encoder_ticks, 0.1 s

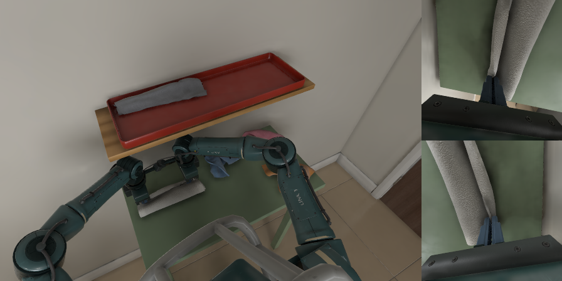R joints 103 17 -114 70 -72 74 -42, 563 -97 29, 4 0 -100, 100 1 4, 4. L joints 105 14 -116 71 109 -73 -39, 556 80 29, 4 1 -100, -100 0 -4, 3. Torso joints 250. Base. Camera 53 44 836, 60 -29 -75, -44 -90 -1
3221,2241,746,2845,1226,2891,1566,4,3238,2213,723,2854,3294,1219,1601,3,250,0,0,2048

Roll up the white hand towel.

3200,2217,756,2773,1260,2938,1519,4,3219,2187,726,2784,3333,1173,1553,3,249,0,0,2048
